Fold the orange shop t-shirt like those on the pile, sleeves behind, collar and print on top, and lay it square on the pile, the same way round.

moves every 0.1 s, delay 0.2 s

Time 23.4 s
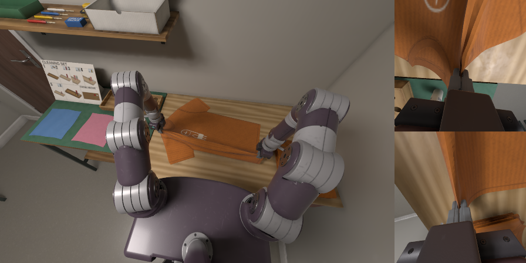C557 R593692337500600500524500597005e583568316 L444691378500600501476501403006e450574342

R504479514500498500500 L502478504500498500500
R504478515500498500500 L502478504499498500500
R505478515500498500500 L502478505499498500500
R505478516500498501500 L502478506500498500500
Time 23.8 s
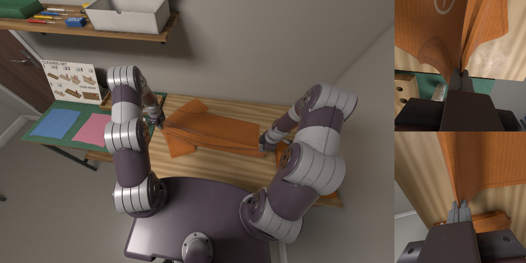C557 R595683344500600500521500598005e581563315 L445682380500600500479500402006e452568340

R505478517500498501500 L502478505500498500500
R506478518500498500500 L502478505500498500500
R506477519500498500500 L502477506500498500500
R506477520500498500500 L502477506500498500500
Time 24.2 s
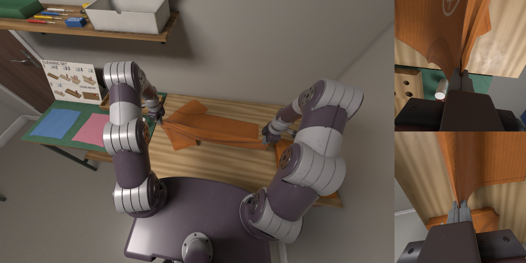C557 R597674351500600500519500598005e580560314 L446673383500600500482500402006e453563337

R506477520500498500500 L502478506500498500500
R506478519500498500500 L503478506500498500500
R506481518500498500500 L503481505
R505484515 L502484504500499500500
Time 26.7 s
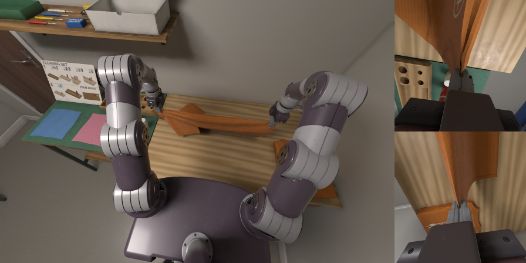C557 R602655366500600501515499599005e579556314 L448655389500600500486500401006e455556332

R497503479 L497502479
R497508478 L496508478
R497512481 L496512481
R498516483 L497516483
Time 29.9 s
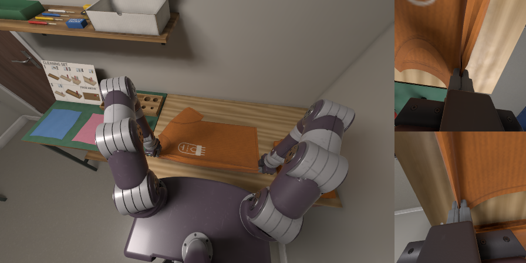C557 R595706318500600500515500599005e594579316 L441705341500600500486500401006e442578339

R497513484 L497514484
R498511486 L497511486
R498509488 L498508488
R499506491 L499505491
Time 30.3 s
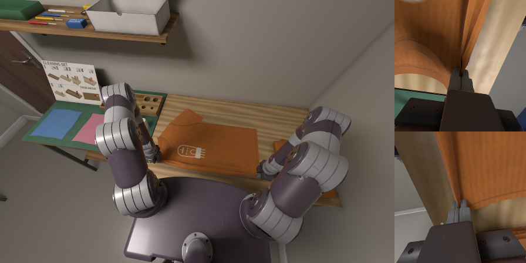C556 R594713311500600500515500599005e598587315 L440713334500600500486500401006e438587340

R500503494 L499503495
Re509503506 L499501497
Re507503507
hold
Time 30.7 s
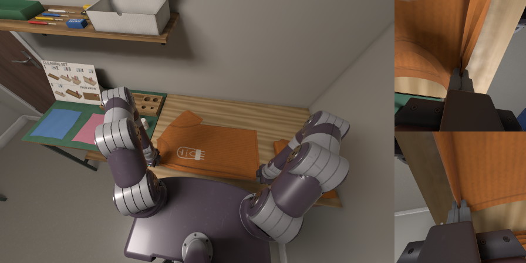C556 R594716308500600500515500599005e599589315 L440715331500600500486500401006e437589340

hold
hold
hold
hold
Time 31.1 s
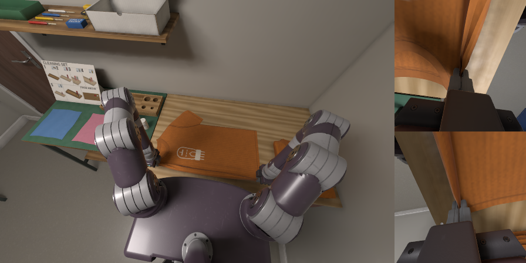C556 R594716308500600500515500599005e600589315 L440715331500600500486500401006e437589340

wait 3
R499499499500500500517 L500500499500500500517
hold
R500500499
hold
hold
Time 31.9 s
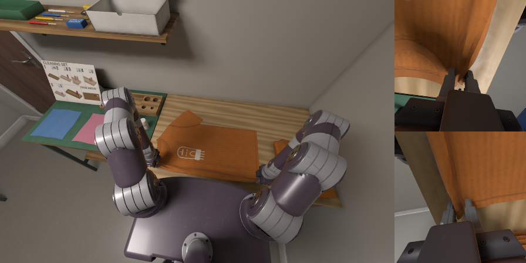C556 R594716308500600500515500599022e600589316 L440715331500600500486500401023e437589340

hold
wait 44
R499499497501500500508 L500499498500500500507
R499499493 L499500494
R498499489500500500518 L498500489500500500518
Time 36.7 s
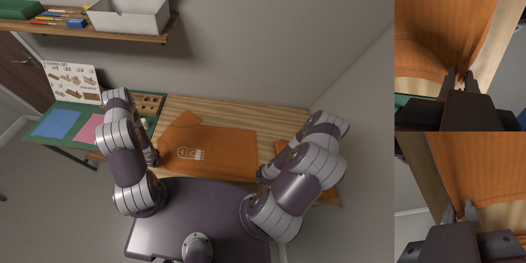C556 R594716308500600500515500599022e600589315 L440715330500600500486500401023e437589340

R498498485 L497498484
R498495482500500500510 L497495482501500500510
R497492481 L498492481
R497488484500500500510 L498488484500500500510
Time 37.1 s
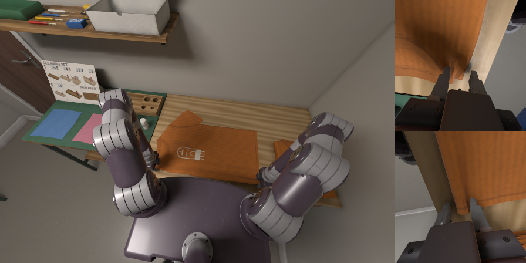C557 R593715302500600500514500599049e603589312 L439715325500600500486500401050e433589338

R498482490 L498482491
R499482495 L499482495
R500489498 L500489498
hold
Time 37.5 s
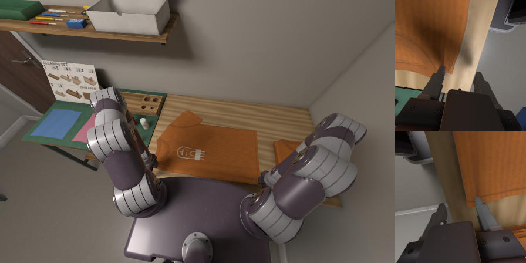C556 R592709298500600500514500599059e603583309 L438708321500600501486501401060e432583335

hold
hold
hold
R500497502 L500497501
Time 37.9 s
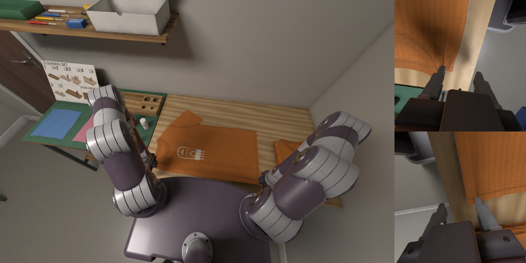C556 R592708298500600500514500599059e603583309 L438708321500600500486500401060e432582335

R501494505500500500505 L500495504500500500504
R502489511 L501490511
R502486516500500500508 L502486516500500500505
R503485522 L504486522
R505487528 L505488528
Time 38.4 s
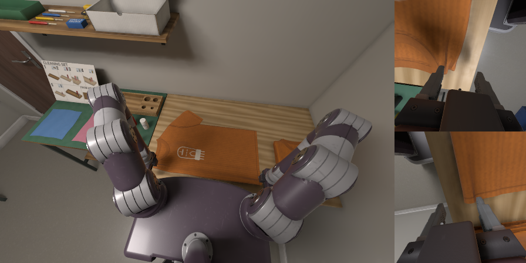C556 R593705302500600500514500599071e600578310 L439705324500600500486500401070e435578335

R505492533 L506493533
R505497536 L506497536
R505500538 L507499538
R506500538 L508500539
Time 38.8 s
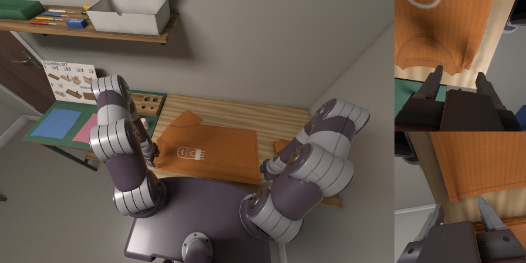C556 R594701312500600500514501599070e595574313 L441701335500600500486500401070e441574336

R506500539 L508501540
R506500540 L508501540
R505501541 L508500541
R505501542 L509501541
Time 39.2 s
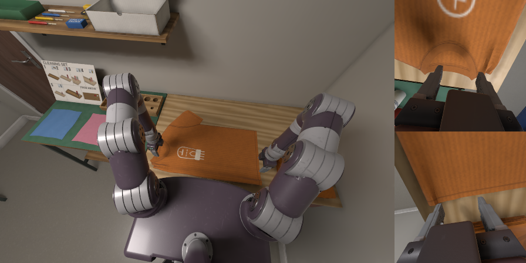C557 R597701331500600499514501599070e589575320 L444701353500600500486500401070e448576341

R505501542501500500500 L509502540
R506502541 L507503539
R506507540 L506506537
R506511539 L506511534
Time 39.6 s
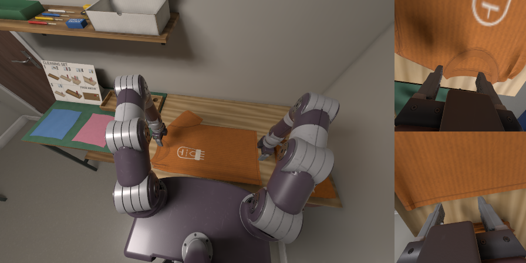C557 R599702348500600499514501599070e587581325 L448702370500600499486499401070e452581345

R505513534 L505513529
R504512527 L503513523
R503509518 L502509515
R502505510 L501505509
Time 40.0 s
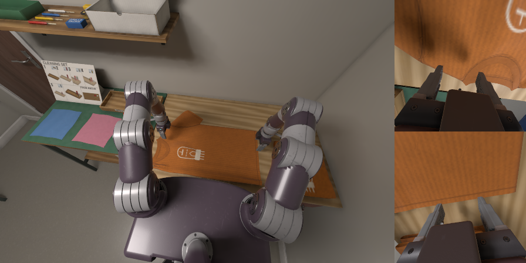C557 R601707363500600499514501599070e586591329 L450706384500600499486499401070e454591348

R501502504 L500502503
hold
hold
L500499499
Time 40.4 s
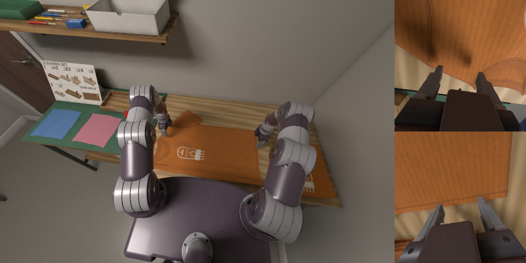C557 R602709368500600500514500599070e586595330 L450709388500600500486500401070e454593349

hold
R500502499 L500502499
R499505499 L500505499
R499509499 L499509499
R499513499 L499512500
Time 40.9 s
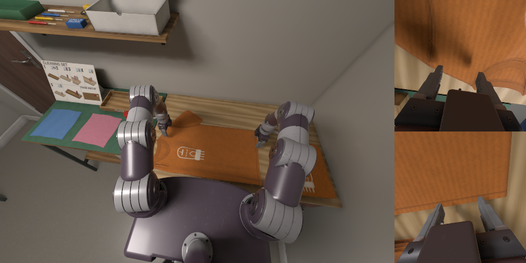C557 R602710368500600500514500599070e586596331 L450710388500600500486500401070e454595349

R500515498 L499514500
R499514498 L500514499
R500511499 L500511499
R499508499 L500508499
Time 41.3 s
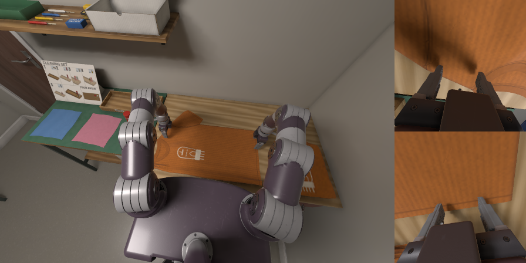C557 R602716368500600500514500599070e586601331 L450715388500600500486500401070e454600350

R500506499 L500505499
R500504499 L500503499
L500502499
hold
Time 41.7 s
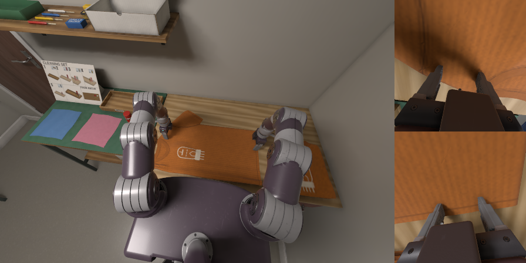C557 R602719368500600500514500599070e586604331 L450719388500600500486500401070e454603350

R500502499
hold
hold
R500501499500500500490 L500501499500500500491
hold
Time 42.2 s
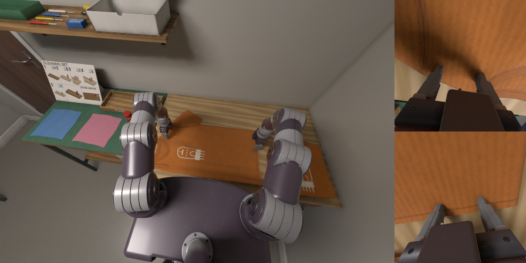C556 R602719368500600500514500599070e586604332 L450719389500600500486500401070e454603351

hold
hold
R499501499500500500492 L500502499500500500491
hold
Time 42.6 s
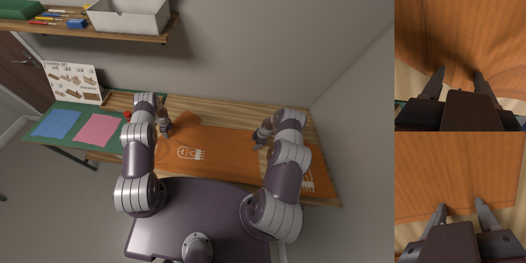C556 R602719368500600500514500599060e586604332 L450719389500600500486500401061e454603351

hold
hold
R500501499499500500490 L500501498500500500491
hold
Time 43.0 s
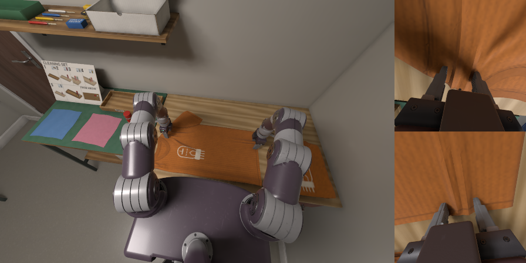C556 R602719368500600501514499599053e586604332 L450719389500600500486500401052e454603351

hold
hold
R499501498500500501492 L500502498500500500491
hold
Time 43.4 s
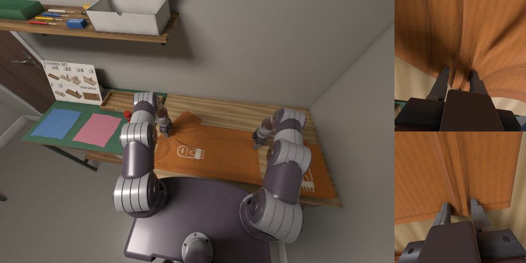C557 R602719368500600500514500599043e586604332 L450719389500600501486500401043e454603351

R499501498500500500500
hold
R499501498500500500490 L499501498500500500491
hold
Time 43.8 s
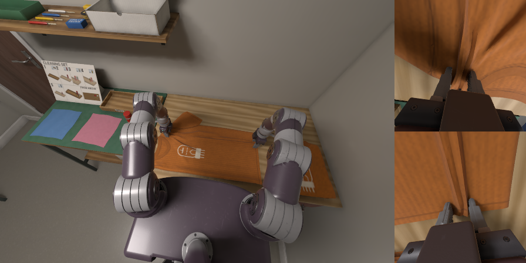C557 R602719368500600500514500599035e586604332 L450719389500600501486501401035e454603351

L500502499
hold
R500502499500500500492 L500501499499500500491
hold
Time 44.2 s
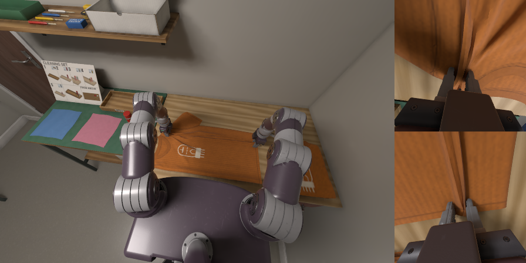C556 R602719368500600500514500599025e586604332 L450719389500600501486501401026e454603351

R500501499 L500502499500500500500
hold
R500501499500500500491 L500501498500500500491
hold
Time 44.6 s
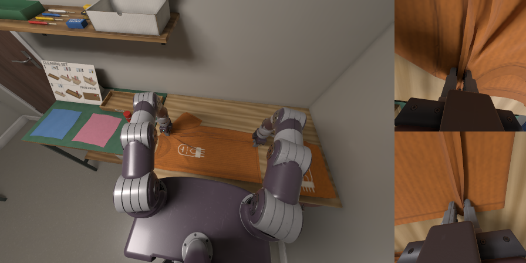C556 R602719368500600500514500599018e586604332 L450719389500600500486500401018e454603351

hold
hold
R500501499500500500495 L500502498500500500495
R500501499500500500495 L500502498500500500495
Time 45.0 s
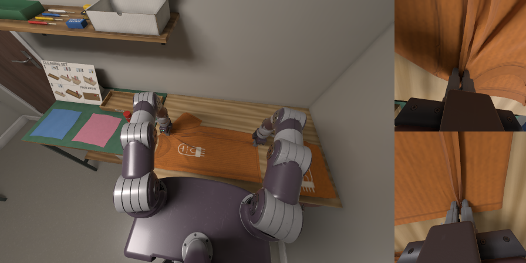C557 R602719368500600500514500599010e586604332 L450719389500600500486500401009e454603351

hold
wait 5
R500499499 L500499498
R500496498 L500496498
R500491497 L499491498
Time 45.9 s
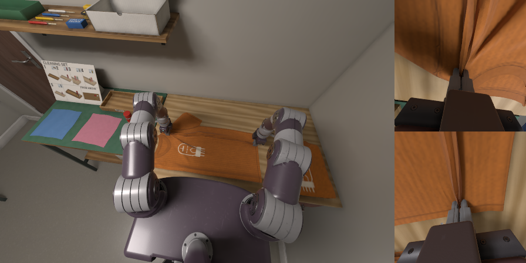C557 R602719368500600500514500599006e586604332 L450718388500600500486500401006e454603351

R501485497 L499485498
R501480496 L499480496
R501477494 L499477495
R501476493 L499475494
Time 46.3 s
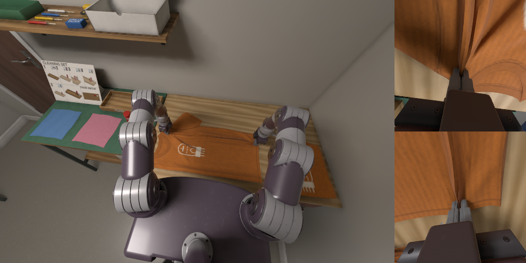C557 R602714367500600501514499599006e586598330 L450713387500600500486500401006e454597349

R500476493 L499475494
R500476492 L499476494
R499476491 L499476492
R499476490 L498477490
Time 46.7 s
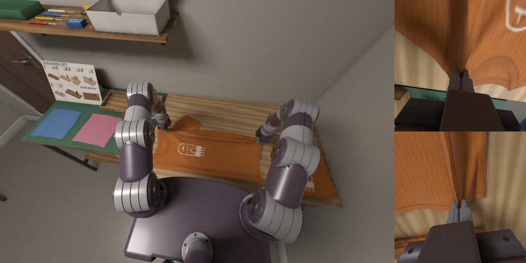C557 R602704364500600501514499599006e586588328 L450703385500600500486500401006e454587347

R498477489 L498477489
R498478489 L498478488
R498479488 L498478488
R498479488 L498479488
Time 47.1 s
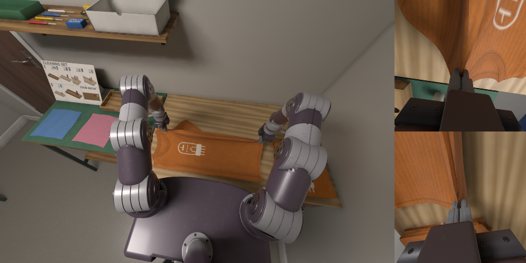C557 R602695360500600501514499599006e585579325 L449694381500600500486500401006e453578344

R498479487 L498480487
R498480486 L498480486
R498480485 L497480485
R498481484 L497480485
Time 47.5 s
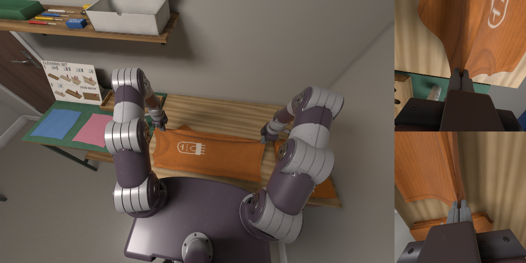C557 R601686355500600501514499599006e584570321 L448686376500600500486500401006e453569339

R497481484 L497481484
R497482483 L498482483
R497483482 L497483482
R497484482 L497484482
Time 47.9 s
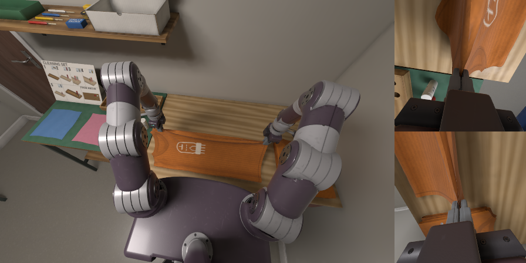C557 R600679349500600501514499599006e583562315 L447678370500600501486501401006e453561334

R497484482 L497484482
R498485481 L497485481
R498485480 L497485481
R497486480 L497486480
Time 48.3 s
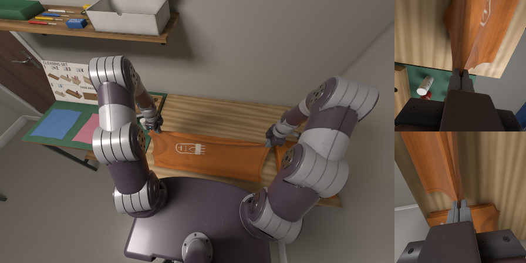C557 R599672342500600501514499599006e582555309 L446671363500600500486500401006e452554328

R497487480 L497487479
R497488479 L496488479
R496488478 L496488479
R496489478 L496489478
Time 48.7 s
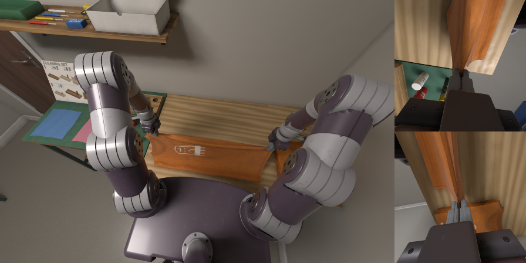C556 R598667334500600501514499599006e580549303 L445666355500600501486501401006e452548321

R497489478 L497490478
R497490478 L497490478
R497491477 L496490477
R496492477 L496491477
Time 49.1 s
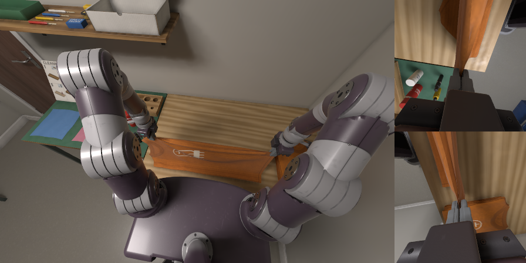C556 R596663325500600501514499599006e578544296 L444662346500600500486500401006e452543314

R496492478 L497492478
R497493481 L497494481
R498495484 L497495484
R499497489e501495496 L498497489e500497493
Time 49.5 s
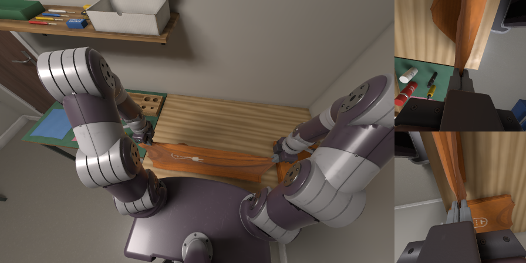C556 R595660317500600501514499599006e576540290 L443659337500600500486500401006e452539307

R499498493 L499498493e500499494
Le500500497
hold
hold
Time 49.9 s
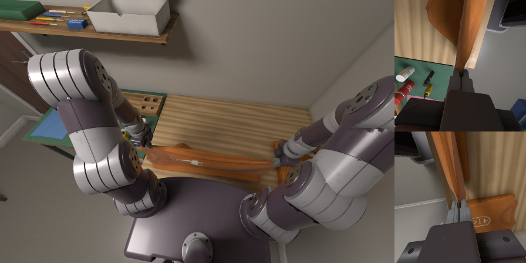C556 R595659313500600500514500599006e576539288 L442658334500600500486500401006e452539305

hold
hold
hold
hold
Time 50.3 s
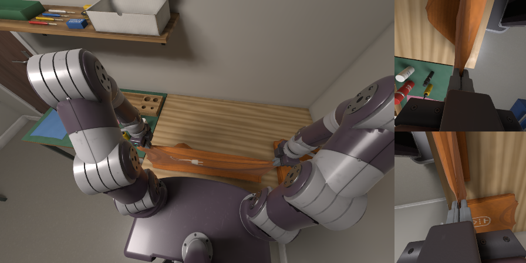C556 R595659313500600500514500599006e576539288 L442658334500600500486500401006e452539305

hold
hold
R500500500 L500500500
R501501502 L500501502
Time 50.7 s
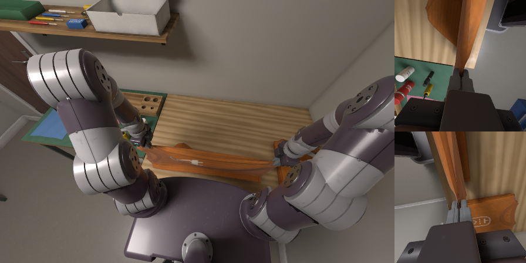C556 R595659314500600500514500599006e576539288 L442658334500600500486500401006e452539305

R501503506 L500503506
R501505510 L501505509
R502507513 L502507513
R503509515 L502509514
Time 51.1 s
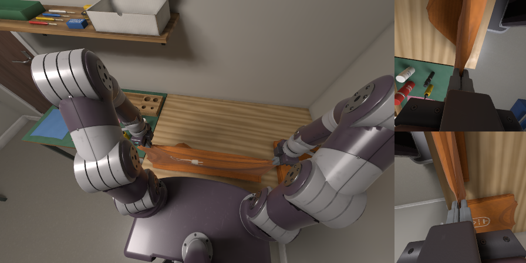C556 R595660316500600500514500599006e577540291 L443660337500600500486500401006e451540307

R503511515 L502511515
R502513515 L502512515
R502513515 L502513515
R502513515 L502514514
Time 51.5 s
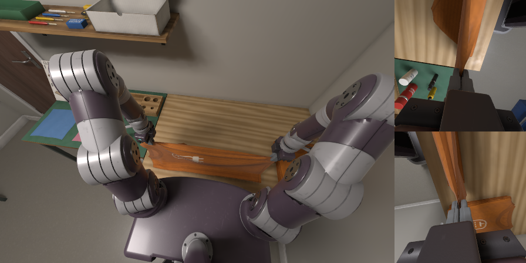C556 R596665323500600500514500599006e580545297 L443665343500600500486500401006e451544314

R503514514 L502514513
R502515513 L502514513
R502515513 L502515514
R502515514 L502516514
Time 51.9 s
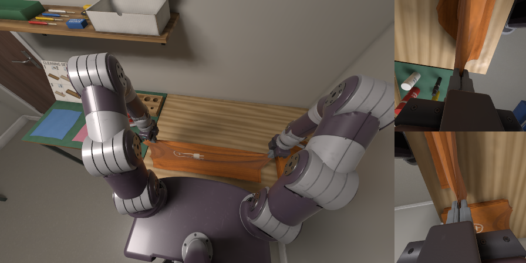C556 R597672329500600500514500599006e582551304 L444671349500600500486500401006e451550321

R502515514 L502515514
R502515513 L502515514
R503515513 L502515513
R503515513 L502516513
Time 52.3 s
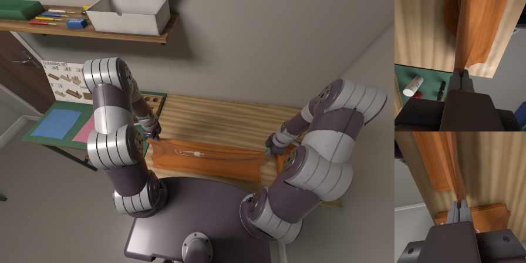C557 R598679335500600500514500599006e584557310 L445678356500600500486500401006e451557328

R502516513 L502516513
R502516514 L502516513
R502515514 L502515514
R502514514 L502515514
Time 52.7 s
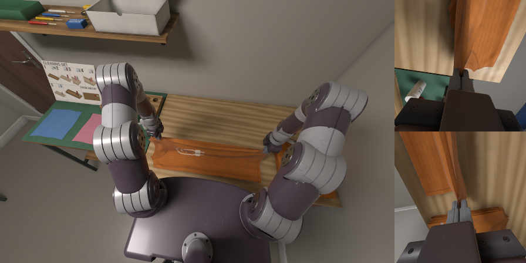C557 R599686341500600500514500599006e585565316 L446685361500600500486500401006e451564334

R502515513 L502515513
R502515513 L502515513
R502515513 L502515513
R502515513 L502515514
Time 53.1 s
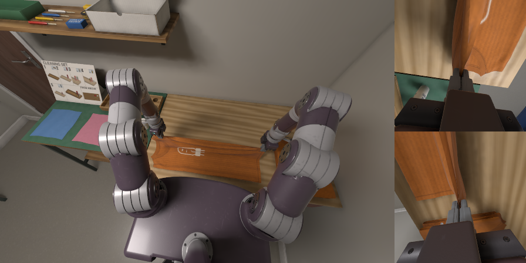C557 R599692347500600500514500599006e586572320 L447692367500600500486500401006e452571339

R502515513 L502515514
R502515513 L502515513
R502515513 L502515513
R502515513 L502515513
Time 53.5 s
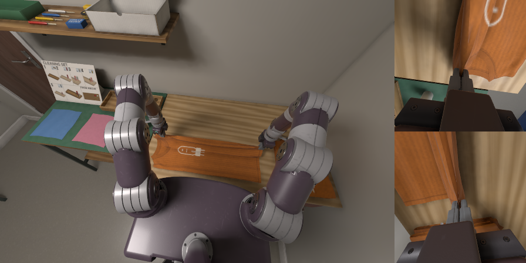C557 R600698352500600500514500599006e586577323 L448698373500600500486500401006e452577342

R502515513 L502515513
R502515513 L502515513
R503515514 L502515513
R502515514 L502515513
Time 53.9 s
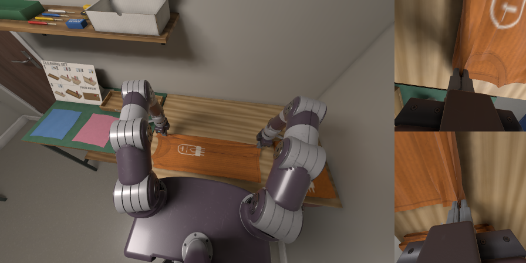C557 R601706359500600500514500599006e587588327 L449705379500600500486500401006e453587346

R502515513 L502514514
R502513513 L502514513
R502511512 L501511512
R501509509 L501509509
